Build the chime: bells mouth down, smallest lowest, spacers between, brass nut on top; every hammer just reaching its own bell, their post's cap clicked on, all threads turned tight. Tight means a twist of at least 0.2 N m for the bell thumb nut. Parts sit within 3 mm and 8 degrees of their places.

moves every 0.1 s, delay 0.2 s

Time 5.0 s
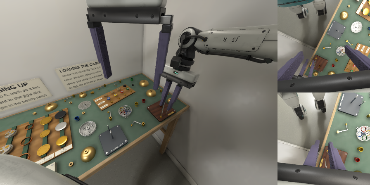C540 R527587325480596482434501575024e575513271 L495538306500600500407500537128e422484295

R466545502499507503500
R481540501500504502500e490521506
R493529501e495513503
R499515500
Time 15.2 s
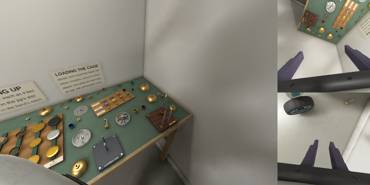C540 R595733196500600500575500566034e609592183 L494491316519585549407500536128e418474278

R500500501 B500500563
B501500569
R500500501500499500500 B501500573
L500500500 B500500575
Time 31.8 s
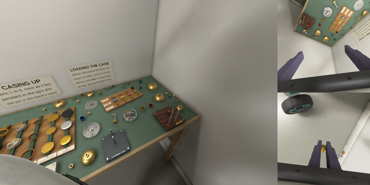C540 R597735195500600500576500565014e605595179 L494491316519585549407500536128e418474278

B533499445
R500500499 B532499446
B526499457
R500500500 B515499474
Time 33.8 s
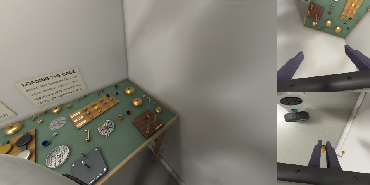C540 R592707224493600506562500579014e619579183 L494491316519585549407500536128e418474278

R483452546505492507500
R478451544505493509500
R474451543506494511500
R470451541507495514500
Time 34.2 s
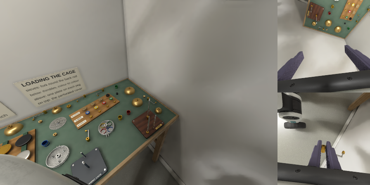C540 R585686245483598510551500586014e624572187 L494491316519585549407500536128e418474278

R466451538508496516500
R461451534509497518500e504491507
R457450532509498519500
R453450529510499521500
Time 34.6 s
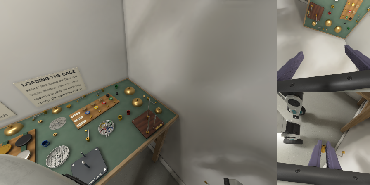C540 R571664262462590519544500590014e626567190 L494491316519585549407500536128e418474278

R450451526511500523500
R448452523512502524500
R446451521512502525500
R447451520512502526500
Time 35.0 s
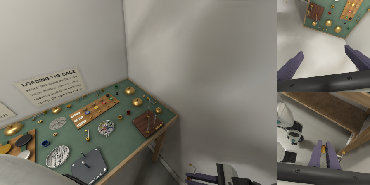C540 R551642274436570531543500590014e627566192 L494491316519585549407500536128e418474278

R447450519513503526500
R447450519513503525500
R448452519513503524500
R448462521511502521500
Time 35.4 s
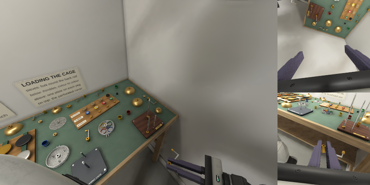C540 R527621283417535544547500588014e623575192 L494491316519585549407500536128e418474278

R449474522509502516500
R450489524506502510500
R453502524503501505500
R456511524
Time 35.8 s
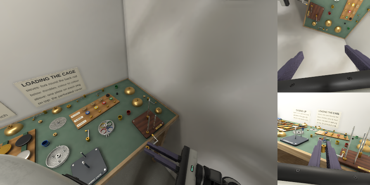C540 R505606293413503549549500587014e609595197 L494491316519585549407500536128e418474278

R460518521
R473525515
R486529507
R495525502
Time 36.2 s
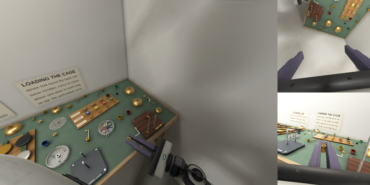C540 R486611303413499550550500587014e594606210 L494491316519585549407500536128e418474278

R499519500
R501512500
R500506500500500500516
hold
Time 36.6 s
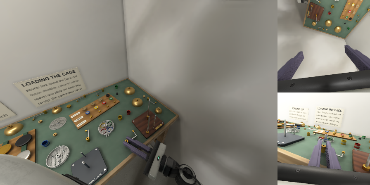C540 R484621304413500550550500587014e586611209 L494491316519585549407500536128e418474278

hold
hold
R502499499 L500503500500500501460
R508491496 L499519498498500501460
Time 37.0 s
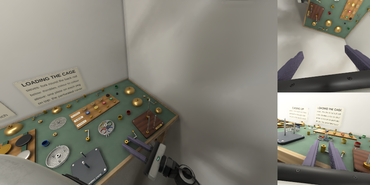C540 R484621304413500550550500587030e585612209 L494491316519585549407500536128e418474278

R515482491499500499500 L498538496495500502460
R525480486498500498500 L496551495494500502500e487518521
R534483481498500497500 L496558494493500503500e486520522
R542487476498499495500 L496562494492500503460e487518518
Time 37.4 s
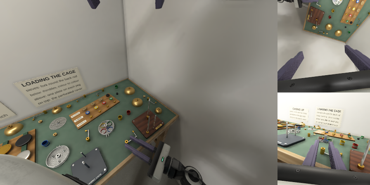C540 R489616301413501550550500587030e590609208 L493502315517588545407500536122e416476280

R547492472497499494500e543462474 L496562493491500503460e489516516
R547507470496500493500e533465466 L496561493492501503460e491517515
R545523470496500492500 L496561493492501503473e493517515
R539537470496500493500 L495561493492500503500e496516516
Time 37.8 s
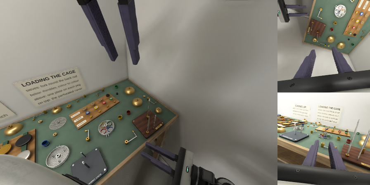C540 R508612290414511550550500587030e609595199 L492529312513593535407500536040e410484289

R535546471496500493500 L495561494492500503500e498516516
R533551472496499493500 L496562494492500503500e501517517
R533551473495499493500 L496561493492500502500e503517517
R533550473495500493500 L496560493492500502500e505517518
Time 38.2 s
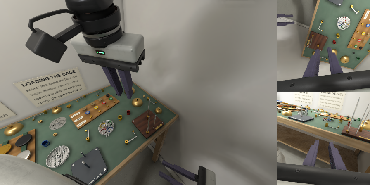C540 R525629277416524549550500587030e615586184 L490556309509597524407500536023e408491296

R533550472496500492500 L496560494493500503500e508519520
R534551472496500492500 L496561494493500503500e511520520
R533549473496500493500 L496560493493500503500e513521520
R528542477496500494500 L496559493493500502500e514522519
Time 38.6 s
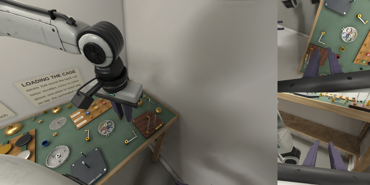C540 R541654263420537546550500587030e614583175 L488587306504599511407500536023e412501306

R521533482497500495500 L496556494493500502500
R512518490498500496500 L497543496495501502500
R504506497 L498528497497500501500
L499514498
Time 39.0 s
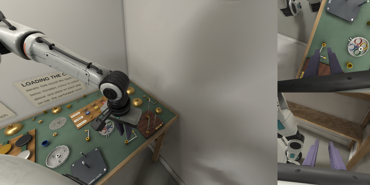C540 R550667256422544544550500587030e612584174 L486609304500600502407500536023e417509312

L500504500499500500500
hold
L500499500
L500501500
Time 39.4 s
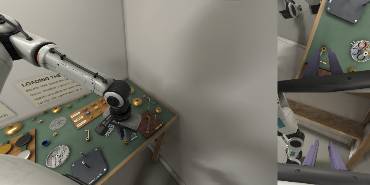C540 R551668255423546544550500587030e612584174 L486614303500600499407500537023e420513315

L500510501501500500500
L500519501e504514506
L501522501e502521508
L501520502
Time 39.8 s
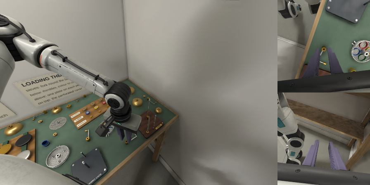C540 R551668255423546544549500587030e612584174 L486617303500600500407500537023e420514316

L500513501
L500506500501500500476
hold
hold
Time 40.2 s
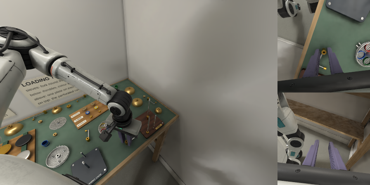C540 R551668255423546544550500587030e612584174 L486624304500600500407500537023e422521318

hold
L500497500
L500480500
L501461501
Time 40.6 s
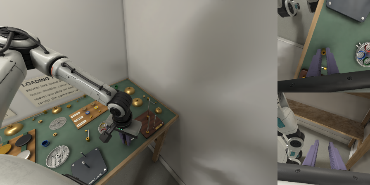C540 R551668255423546544550500587030e612584174 L486624304500600501407499537014e422521318

L505448503
L511444507499500500500e496473488
L523446513499499500500
L533452519
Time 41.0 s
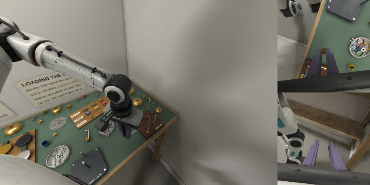C540 R551668256423546544549500587030e612584174 L488606305500600501407500537014e418515315

L541461524500498500500
L545469527
L540480523501499500500
L530491518501499500500
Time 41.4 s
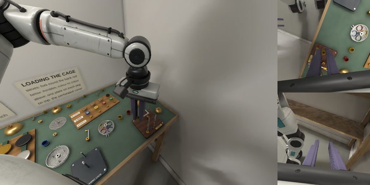C540 R551668255423546544550500587030e612584174 L503587313500600500406500534014e426506313

L517502511e516500501
L506508504e506501501
L501507501e500501501
hold
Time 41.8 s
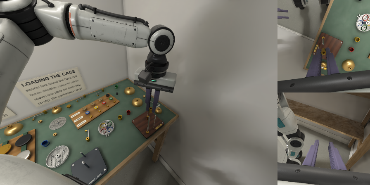C540 R551668255423546544550500587030e612583174 L514584320500600501406499534014e440505315

hold
hold
L496500492499497500500
L494501486499496500500
L495503489500497500500
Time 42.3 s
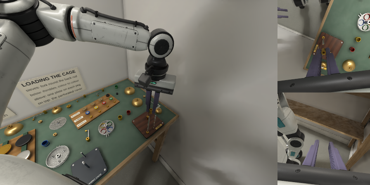C540 R551668255423546544550500587030e612584174 L514585320500600501406500534014e440505315

L498505496
L500508500499500500500
L500509500
L500506500
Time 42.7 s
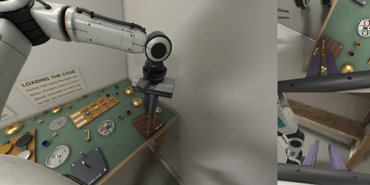C540 R551668256423546544550500587030e612584174 L512587316500600500404500529014e438505315

hold
hold
hold
L500519500
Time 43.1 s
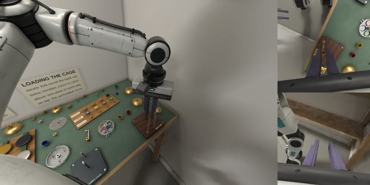C540 R551668255423546544550500587030e612584174 L512589316500600499404500530014e438506315

L500538500500501500500e506513506
L500548500500502500500
L500549500500502500500
L500546500500502499500
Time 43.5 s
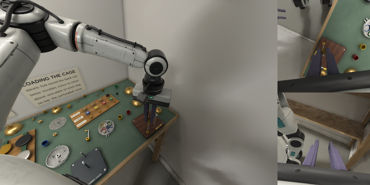C540 R551668255423546544549500587030e612584173 L512600316500600499405500531014e440509317

L500539500501502499500
L500524500e506510503
L500510500500500500510e504503501
Le501500500
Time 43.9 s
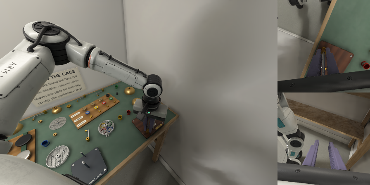C540 R551668255423546544550500587030e612583173 L512619316500600500406500534014e444519320

hold
hold
hold
hold
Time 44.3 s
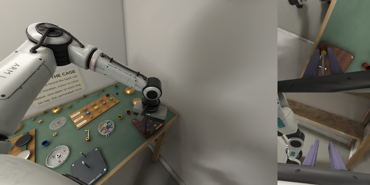C540 R551668255423546544550500587030e612584174 L512620316500600500406500533024e444519320

L500496500
L500480500
L500461500
L500446500e490474491
L500439500e490471488
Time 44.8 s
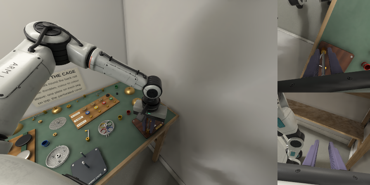C540 R551668255423546544550500587030e612584173 L512614316500600500406500533024e442516319

L498438503500499500500e488473487
L492442508501497500500
L479461523502493500500
L466484538503488500500
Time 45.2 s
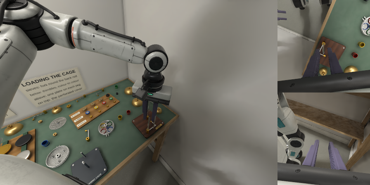C540 R551668256423546544549500587030e612584174 L511587317501600500405501532024e436504314

L458501547503485500500e466507497
L457509548503485500500e467509496
L458512547504485500500e472511497
L458513547505485500500e473511496
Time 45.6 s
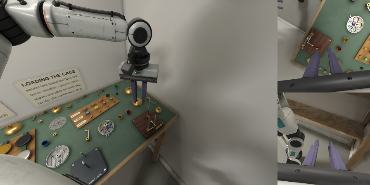C540 R551668255423546544550500587030e612583173 L499581331501600504401500517024e425505313

L457513547505485500500e478511497
L456512547505485501500e483511498
L457512548505485501500e487512499
L457512547504485501500e491511500
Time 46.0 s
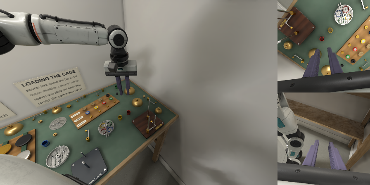C540 R551668255423546544550500587030e612584174 L480586351500600510400501495024e413510311

L457512547504485501500e493516503
L457511547505485502500e497518505
L456512547505485502500e502515506
L457512547505485502500e508512508
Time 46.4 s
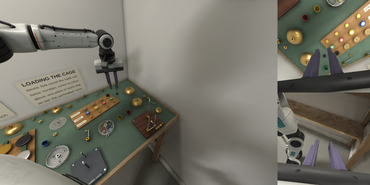C540 R551668255423546544550500587030e612584174 L461592372496599515404501472024e409516312

L458512547504485502500e514513510
L459514546504485502500e521515513
L464523541504487502500
L471533533504490502500
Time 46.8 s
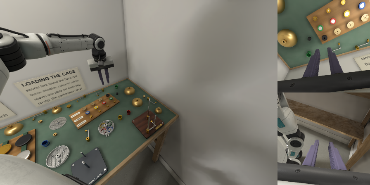C540 R551668255423546544550500587030e612584174 L441597393489598519413500451024e412522315

L483534520502494502500
L495528509
L502516503
hold
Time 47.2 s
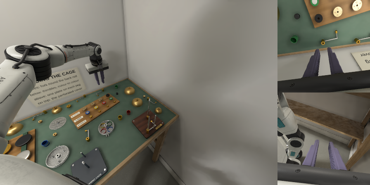C540 R551668255423546544550500587030e612583173 L428609406484597520422500437024e422533320

L501500500501500500500
hold
hold
L500510500
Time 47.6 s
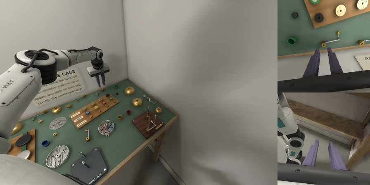C540 R551668255423546544550500587030e612584174 L428613407483596521422500437024e423535321

L500520500
L500524500500501500500
L499521500
L499514500
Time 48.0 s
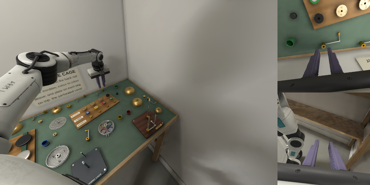C540 R551668255423546544550500587030e612584174 L428617407483596521422500437024e423537321

L500506501500500500476
hold
hold
L500500500
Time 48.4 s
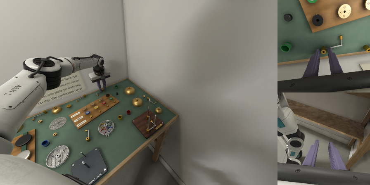C540 R551668255423546544550500587030e612584174 L428624407483596521422500438024e424541321

L500497500
L500481500e496485498
Re500500500 L501461499500501500500e491475497
L506448494500506500500e484469493
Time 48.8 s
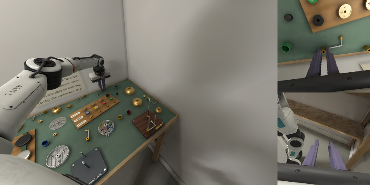C540 R551668255423546544550500587030e612584174 L428623407483596521422500438014e424541321

L512447486500513500500e475467489
L523453477500523500500
L531468468499532500500
L537479464499538500500
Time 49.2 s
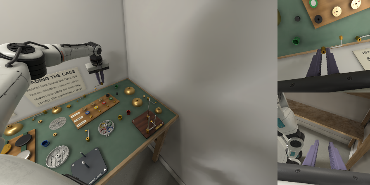C540 R551668255423546544550500587030e612584173 L431603404486596523416501446014e417528318

L539487461499540500500e473494483
L540490460499540500500e480495486
L541491460499540500500e485497489
L541491459499540499500e489501493
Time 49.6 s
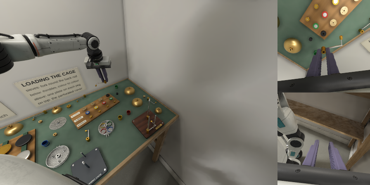C540 R551668255423546544549500587030e612584174 L446593389499596528400500497014e403522310

L540491459499541499500e493500495
L540491458499541500500
L540490458499540500500
L539490458499540500500
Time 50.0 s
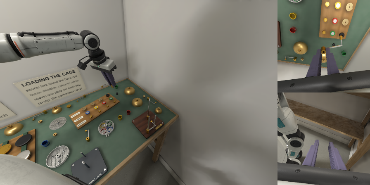C540 R551668255423546544549500587030e612584174 L463588372515596523416500554014e397521306

L538491458499540500500
L538491458499540500500e513493507
L537490457499540500500e518492509
L537490457500540500500e520493510
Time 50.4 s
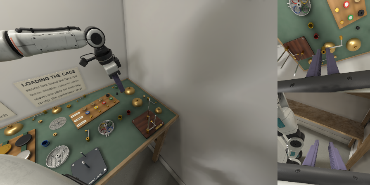C540 R551668255423546544550500587030e612584174 L480584353525596510463500593014e399520307

L536490458500540500500e525494512
L535490458499540500500e530494513
L535491458499540500500e534495513
L535493458500540499500e538495512
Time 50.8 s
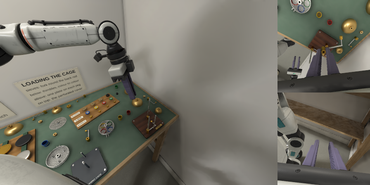C540 R551668255423546544550500587030e612584174 L496580334525597494522500597014e409517312

L533496460500538499500e540497511
L525508470500529500500e533503509
L515520482499518500500e521509507
L507521492499509499500
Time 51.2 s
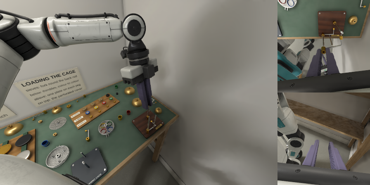C540 R551668255423546544550500587030e612584174 L511576316518596481574500568014e425515317

L502515498
L500508499
hold
hold
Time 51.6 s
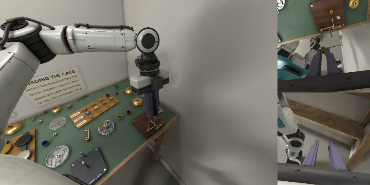C540 R551668255423546544550500587030e613583173 L515584311514596477585500553014e431518319

hold
L494500509501497500500
L490500516501494500500
L492502511
